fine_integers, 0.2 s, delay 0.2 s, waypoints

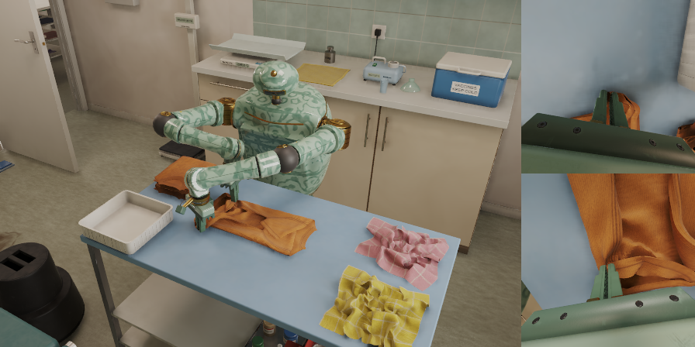R 424 -35 28, 0 1 -100, 100 1 0, 3. L 613 -59 14, -4 -9 -100, -41 -91 10, 7. Base. Camera 1610 734 1001, -75 -41 -52, -48 88 -2
42383,-3524,2833,-22092,-22253,-144,274,61341,-5855,1382,29798,-6397,-364,679,0,0,0

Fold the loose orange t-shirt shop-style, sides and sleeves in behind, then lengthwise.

42452,-3569,2843,-22110,-22232,-46,0,61126,-6183,1169,29677,-6381,-453,375,6,-13,0
